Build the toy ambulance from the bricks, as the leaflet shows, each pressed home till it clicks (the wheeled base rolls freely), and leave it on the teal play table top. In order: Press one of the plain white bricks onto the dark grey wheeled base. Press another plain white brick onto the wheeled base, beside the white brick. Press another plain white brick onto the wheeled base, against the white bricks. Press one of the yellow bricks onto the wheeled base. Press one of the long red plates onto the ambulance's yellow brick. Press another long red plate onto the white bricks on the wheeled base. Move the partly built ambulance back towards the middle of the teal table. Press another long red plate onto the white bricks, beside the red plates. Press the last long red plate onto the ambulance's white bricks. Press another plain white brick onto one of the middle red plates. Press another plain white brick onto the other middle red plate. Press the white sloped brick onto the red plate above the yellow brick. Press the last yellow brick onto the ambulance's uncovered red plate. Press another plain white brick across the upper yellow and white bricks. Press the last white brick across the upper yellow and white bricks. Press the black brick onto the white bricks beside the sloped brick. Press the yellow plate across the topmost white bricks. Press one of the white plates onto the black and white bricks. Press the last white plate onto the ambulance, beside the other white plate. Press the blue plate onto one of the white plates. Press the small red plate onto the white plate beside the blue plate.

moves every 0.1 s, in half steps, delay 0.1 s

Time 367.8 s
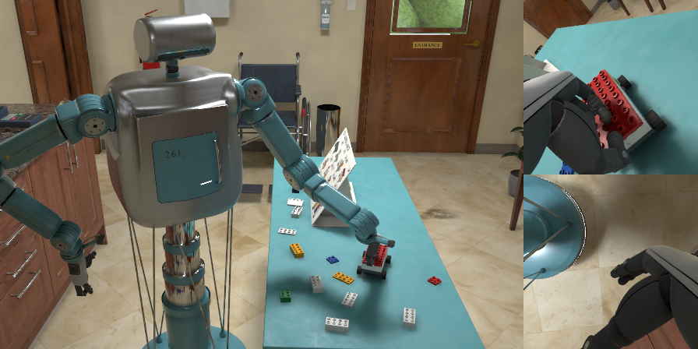C524 R366734596503555583491583445096t515488623i521606624m504606625e320630564 L591732607501600500461501408008t518469606i518437607m507455564e534665636

L498540499t501493498i502510498
L505504498499500502500t501492498
hold
hold
L501508498
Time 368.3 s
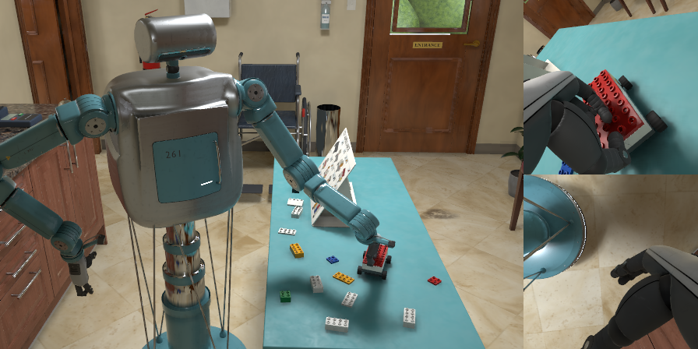C524 R366734596503555583491583445096t515488623i521606624m504606625e320630564 L591732607502600501462502408008t518469606i518438607m507455563e534665636

hold
L501506498
hold
L500504500
L498502499
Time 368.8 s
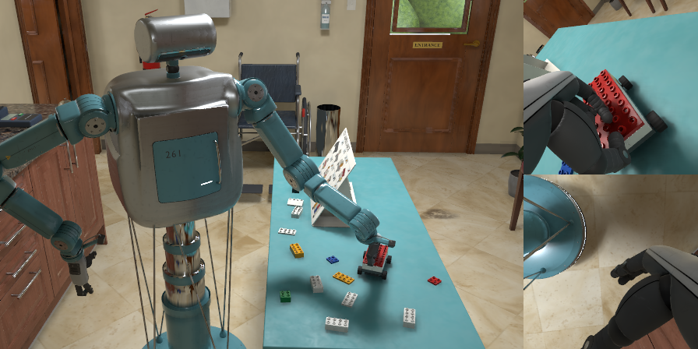C524 R366734596503555583491583445096t515488623i521606624m504606625e320630564 L591732607502600501461501408008t518470607i518438608m507455563e534665636

Lt500493496i501508496
L500506500499502502500t500497498i500503498
L500508500500502504500t500501500i500499500
L498506499500502504500i500499500
L498502499t500503500i500498500
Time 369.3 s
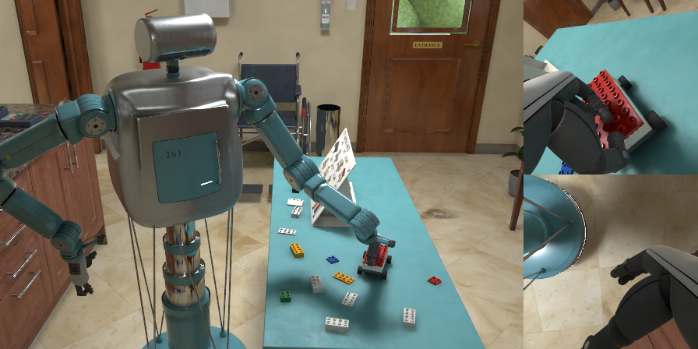C524 R366733596503555583491583445096t515488623i521606624m504606625e320630564 L591732607500600501461501408008t518470607i518438607m507455563e534665636

L498498499
L498492499i500498500
L498492499i500498500
L500496500m500501504
Lt500499500m500501506
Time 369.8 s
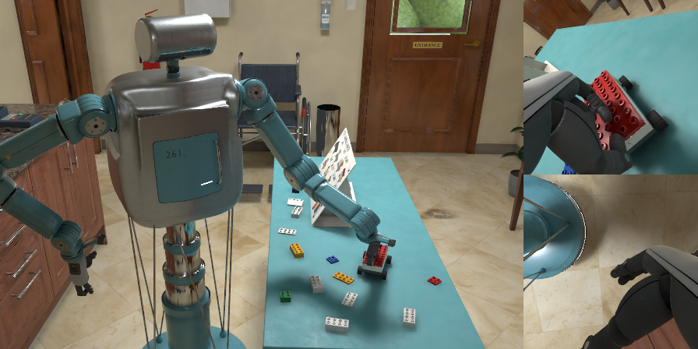C524 R366733596503555583491583445096t515488623i521606624m504606625e320630564 L591731607500600500460500408012t518472607i518435607m507455563e534665636

Lm500500506
Lt500498500i500501501m500500508
L500496500t500495500i500504501
L500492500i500505500
L500494500i500505500
